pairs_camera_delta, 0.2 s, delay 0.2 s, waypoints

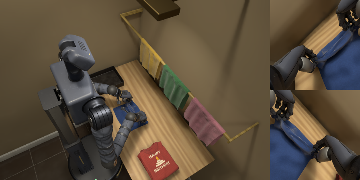R 34 229 1542, -2 57 82, 72 -56 41, 0, tips 16 44 122, 22 57 125, 4 55 125, -12 50 122, -28 52 110. L -64 99 1632, 0 58 81, -94 28 -20, 1, tips 16 -44 121, 21 -61 125, 4 -61 124, -12 -58 122, -28 -59 109. Base. Camera 2248, 4 -59 -81

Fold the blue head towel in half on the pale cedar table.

R: position x=+1 y=+0 z=+0 thumb thumb_x=+0 thumb_y=+10 thumb_z=-4 index index_x=-2 index_y=-10 index_z=-3 middle middle_x=+0 middle_y=-3 middle_z=-2 ring ring_x=+0 ring_y=+0 ring_z=+0 little little_x=+0 little_y=+1 little_z=+0 | L: position x=+0 y=+0 z=+0 rotation rx=-0.1 ry=-0.2 rz=+0.1 grip=-1 thumb thumb_x=+1 thumb_y=-6 thumb_z=-3 index index_x=+0 index_y=+6 index_z=-2 middle middle_x=+0 middle_y=+2 middle_z=-1 ring ring_x=+0 ring_y=-1 ring_z=+0 little little_x=+0 little_y=-1 little_z=+0 | base forward=+0 left=+0 turn_left=+0.0
